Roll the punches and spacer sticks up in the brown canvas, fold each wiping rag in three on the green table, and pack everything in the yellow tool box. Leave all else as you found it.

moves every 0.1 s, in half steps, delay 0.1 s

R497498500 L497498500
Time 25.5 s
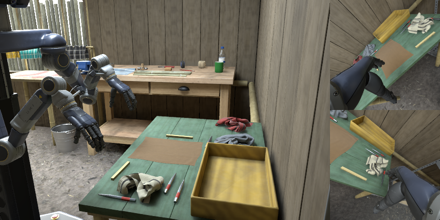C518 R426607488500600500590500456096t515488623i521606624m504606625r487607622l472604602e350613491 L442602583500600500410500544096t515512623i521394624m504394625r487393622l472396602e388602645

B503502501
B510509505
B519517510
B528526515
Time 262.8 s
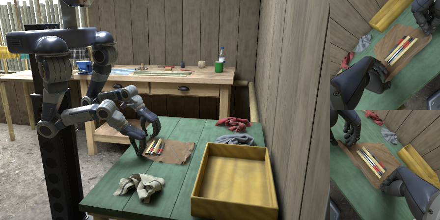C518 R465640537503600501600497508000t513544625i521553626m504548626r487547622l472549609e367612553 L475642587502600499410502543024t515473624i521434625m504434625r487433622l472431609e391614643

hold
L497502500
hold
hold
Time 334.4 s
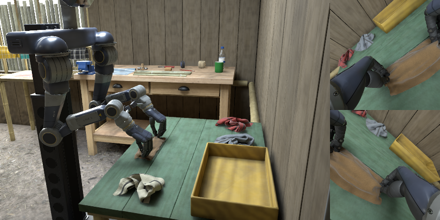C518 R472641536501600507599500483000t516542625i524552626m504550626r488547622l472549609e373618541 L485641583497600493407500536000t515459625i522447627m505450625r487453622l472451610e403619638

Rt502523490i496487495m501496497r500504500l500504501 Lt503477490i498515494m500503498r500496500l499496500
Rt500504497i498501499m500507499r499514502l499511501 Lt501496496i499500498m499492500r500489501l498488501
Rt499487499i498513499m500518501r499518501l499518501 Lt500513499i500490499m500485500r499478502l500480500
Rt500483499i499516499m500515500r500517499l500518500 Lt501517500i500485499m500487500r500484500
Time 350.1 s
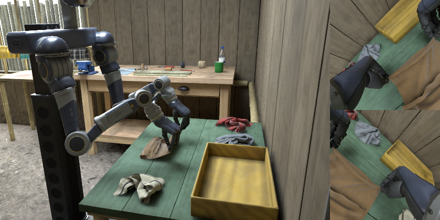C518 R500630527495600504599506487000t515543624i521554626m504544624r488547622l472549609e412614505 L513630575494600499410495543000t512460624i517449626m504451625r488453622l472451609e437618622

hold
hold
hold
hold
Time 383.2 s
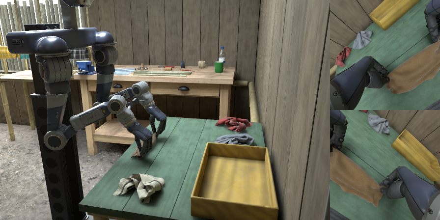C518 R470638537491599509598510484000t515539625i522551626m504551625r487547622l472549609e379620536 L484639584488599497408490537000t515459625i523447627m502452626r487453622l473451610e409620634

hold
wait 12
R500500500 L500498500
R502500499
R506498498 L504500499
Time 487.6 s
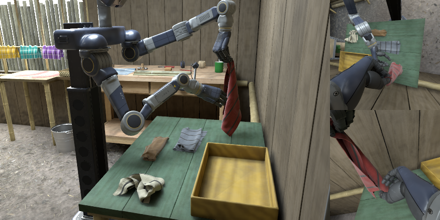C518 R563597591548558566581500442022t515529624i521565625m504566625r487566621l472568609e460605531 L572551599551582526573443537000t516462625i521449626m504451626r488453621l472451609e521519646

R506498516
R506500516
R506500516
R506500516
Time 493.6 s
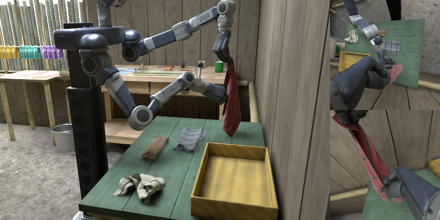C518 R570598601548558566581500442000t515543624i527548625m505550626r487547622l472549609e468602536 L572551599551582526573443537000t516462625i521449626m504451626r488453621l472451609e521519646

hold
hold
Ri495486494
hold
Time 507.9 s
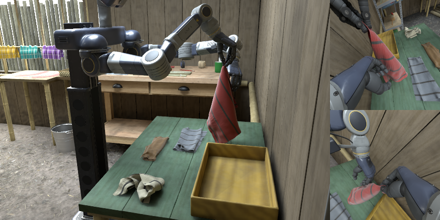C518 R563550565499600505600500507000t516544624i521555627m505550626r487547622l472549609e487543518 L568584586476597504497495600026t515474624i521433626m504433625r488432622l472431609e527547661

L505514530
L504498531
L501490534498498501500
L501490534497494503500
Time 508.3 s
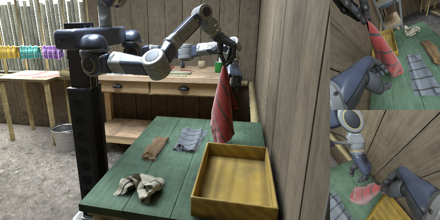C518 R563550565499600505600500507000t516544624i521555627m505550626r487547622l472549609e487543518 L570586593476597504497496600026t515474624i521433626m504433625r488432622l472431609e526549665

L498498528494486508500
L496506520491478511500
L495514512488474513500e492526536
L495514510486470517500e488530537
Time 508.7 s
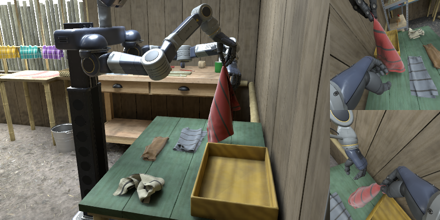C518 R563550565499600505600500507000t516544624i521555627m505550626r487547622l472549609e487543518 L570587598470595495485500599026t515474624i521433626m504433625r488432622l472431609e525552673

L494516508486470517500e486532536
L491516508486470517500
L491516508486470517500
L494516508485468516500
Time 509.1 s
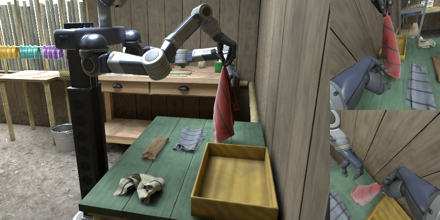C518 R563550566499600505600500507000t516544624i521555627m505550626r487547622l472549609e487542518 L568590599460589477462507592026t515474624i521433626m504433625r488432622l472431609e522558682

L494516508485468516500
L492516509486470517500
L491516508486470517500e474534531
L491516508488470516500e472530532
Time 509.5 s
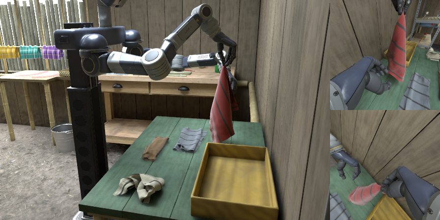C518 R563550566499600505600500507000t516544624i521555627m505550626r487547622l472549609e487543518 L567594600457580458441510580026t515474624i521433626m504433625r488432622l472431609e516567690

L491516508488470516500e470532529
L492516507485470516500e467534526
L491518508485470516500
L490518506486470517500
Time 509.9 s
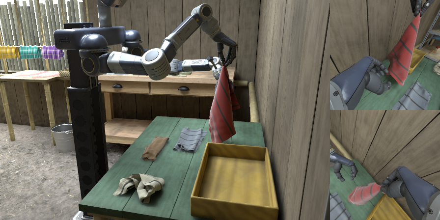C518 R563550566499600505600500507000t516544624i521555627m505550626r487547622l472549609e487542519 L566597601459569440423509563026t515474624i521433626m504433625r488432622l472431609e509574698

L491514505489474515500
L493510504491478511500
L494506502494486508500
L496504501
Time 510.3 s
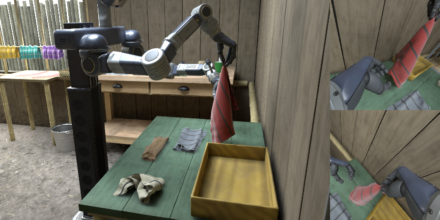C518 R563550566499600505600500507000t516544624i521555627m505550626r487547622l472549609e487543519 L565600602465559428412505546026t515474624i521433626m504433625r488432622l472431609e501581703

L497500500500498500500
hold
hold
hold
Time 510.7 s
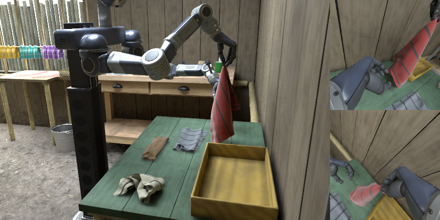C518 R563550566499600505600500507000t516544624i521555627m505550626r487547622l472549609e487543519 L565600602466559427411504546026t515474624i521433626m504433625r488432622l472431609e501581703

hold
hold
hold
hold
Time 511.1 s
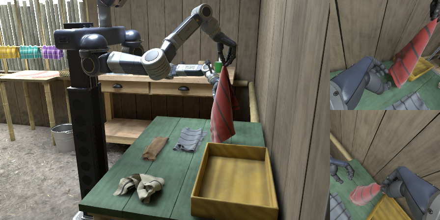C518 R563550566499600505600500507000t516544624i521555627m505550626r487547622l472549609e487543519 L565600602466559427411504546026t515474624i521433626m504433625r488432622l472431609e501581703

hold
hold
hold
hold
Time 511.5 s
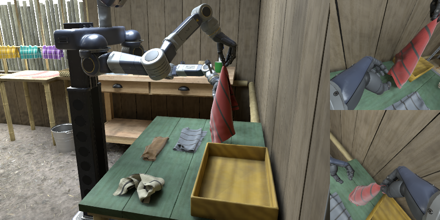C518 R563550566499600505600500507000t516544624i521555627m505550626r487547622l472549609e487543519 L565600602466559427411504546026t515474624i521433626m504433625r488432622l472431609e501581703

hold
hold
hold
hold
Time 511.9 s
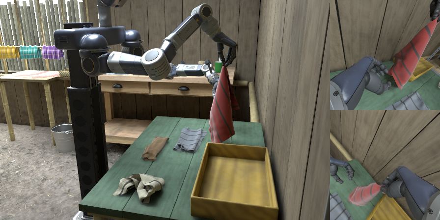C518 R563550566499600505600500507000t516544624i521555627m505550626r487547622l472549609e487543519 L565600602466559427411504546026t515474624i521433626m504433625r488432622l472431609e501581703

hold
hold
hold
hold
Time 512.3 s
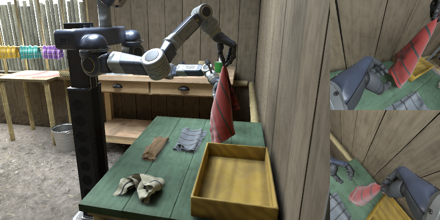C518 R563550566499600505600500507000t516544624i521555627m505550626r487547622l472549609e487543519 L565600602466559427411504546026t515474624i521433626m504433625r488432622l472431609e501581703

hold
hold
hold
hold
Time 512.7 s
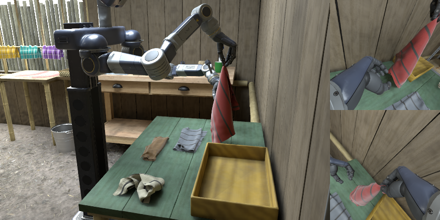C518 R563550566499600505600500507000t516544624i521555627m505550626r487547622l472549609e487543519 L565600602466559427411504546026t515474624i521433626m504433625r488432622l472431609e501581703

hold
R497498500499498498500
R497498500497496500500
R497498500496490501500
R496498501494484502500
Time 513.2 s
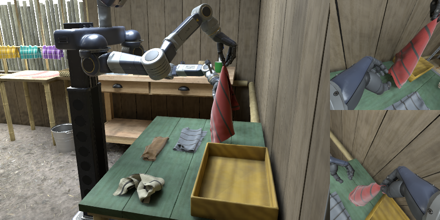C518 R563550566499600503599501511000t516544624i521555627m505550626r487547622l472549609e487542519 L565600602466559427411504546026t515474624i521433626m504433625r488432622l472431609e501581703

R496498501494478502500
R496498501493474504500
R497498500491472505500
R496500501490472504500
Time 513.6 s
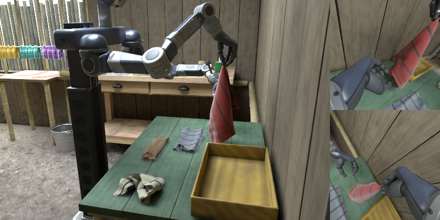C518 R562550566496600498596504526000t516544624i521554627m505550626r487547622l472549609e488542520 L565600602466559427411504546026t515474624i521433626m504433625r488432622l472431609e501581703

R497500503490472504500 L497496500
R497498503490472504500 L496496498500498500500
R496496501493472504500 L496496498
R496498501493472504500 L494496500
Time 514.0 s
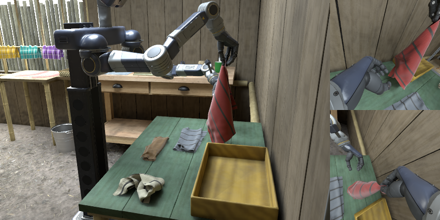C518 R562550566495599490588510546000t516544624i521554627m505550626r487547622l472549609e489540522 L565600602466559427411504545026t515474624i521433626m504433625r488432622l472431609e501581703

R496500501490472504500 L494496500503498500500
R496500501490472504500 L494496500
R496498501490472504500 L494494500
R496498501490474504500 L494494500500498500500
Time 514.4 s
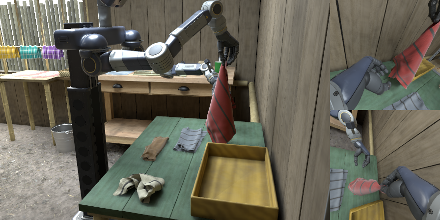C518 R562550566495598482576516562000t516544624i521554627m505550626r487547622l472549609e490538525 L564599602467560427410504544026t515474624i521433626m504433625r488432622l472431609e501580704

R494498500491474505500 L493492498503496500500
R493498501491472505500 L493492498
R496498501491472502500e504484517 L493492498503498500500
R496500501491472502500 L493494498503496500500
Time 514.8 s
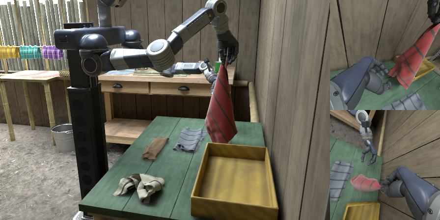C518 R562550566497596473559524577000t515544624i521553626m505550626r487547622l472549609e492534530 L563598602468561428409503542026t515474624i521433626m504433625r488432622l472431609e501578705

R494500500490472504500 L493492498e505484506
R494498502490472504500 L493492498501496502500e505482506
R494498502490472504500 L494490500503496500500e504486505
R494500500491474505500 L493492498
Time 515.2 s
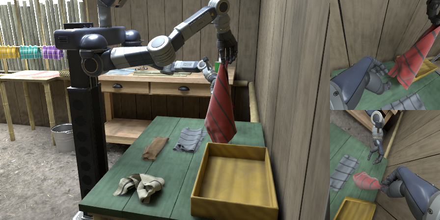C518 R561550566500594466544530585000t515544624i521553626m505550626r487547622l472549609e493532533 L563597602470562427408501540026t515474624i521433626m504433625r488432622l472431609e501576707

R494500500491474505500 L493492498503498500500
R494498500490472504500 L493492498503496500500
R493498501490472504500
R493500501490472504500 L493494498500498500500
